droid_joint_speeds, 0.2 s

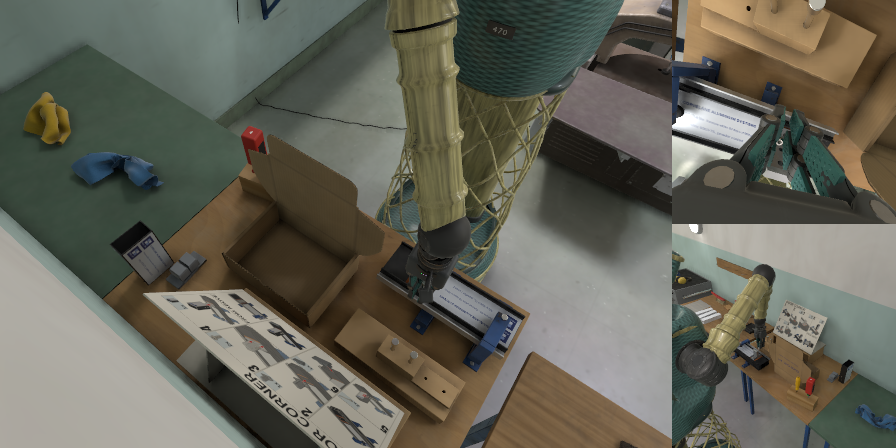R joints 120 -10 26 97 -38 -30 58, 691 92 147, 0 0 -100, -3 -100 0, 9. Torso joints 828. Base. Camera 1102 125 988, -46 -27 -84, -51 86 0

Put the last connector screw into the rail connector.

[0.03, -0.03, -0.11, 0.17, 0.02, 0.21, 0.26, 1.00, 0.005, 0.000, 0.000, 0.00]
